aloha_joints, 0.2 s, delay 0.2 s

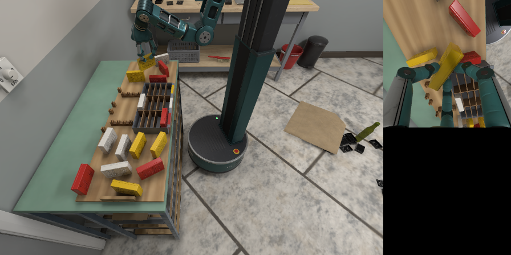R joints 7 10 112 -34 -95 -135, 446 -112 1017, 1 -2 -100, -44 90 -3, 29, tips 0 -24 153, 19 11 152, -19 11 152. Torso joints 832. Base. Camera 495 778 1505, -19 -59 -78, -95 32 -1
[0.130, 0.178, 1.954, -0.587, -1.658, -2.356, 0.20, 0.000, -0.024, 0.153, 0.019, 0.011, 0.152, -0.019, 0.011, 0.152, 0.832, 0.000, 0.000, 0.000]

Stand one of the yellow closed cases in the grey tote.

[-0.061, 0.059, 2.081, -0.442, -1.548, -2.563, 0.10, 0.000, -0.017, 0.151, 0.017, 0.007, 0.150, -0.017, 0.007, 0.150, 0.832, 0.000, 0.000, 0.000]
